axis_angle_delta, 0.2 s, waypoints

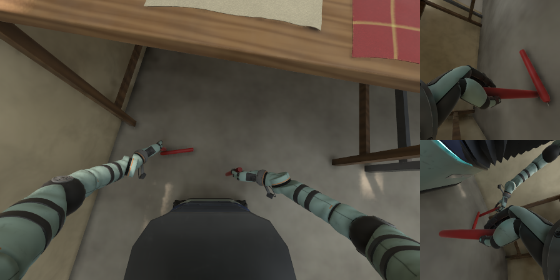R 360 -127 215, 34 27 -90, -3 96 28, 16, tips 13 24 105, 17 52 105, 3 54 105. L 488 271 171, 39 17 -91, -55 83 -8, 17, tips 13 -23 104, 18 -53 105, 3 -52 104. Base. Head 0 46. Camera 324 0 1015, 23 0 -97, 0 -100 0

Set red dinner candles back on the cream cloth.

right position: 0.0 0.0 0.0; gripper: 0.1; thumb: -0.1 1.4 -0.5; index: 0.0 -0.6 -0.2; middle: 0.1 -0.6 -0.2
left position: 0.0 0.0 0.0; rotation: -0.28 0.96 -0.03 0.1; gripper: 0.2; thumb: 0.2 -1.5 -0.4; index: 0.0 1.0 -0.3; middle: 0.1 0.5 -0.2
base: -1.0 -0.2 0.3
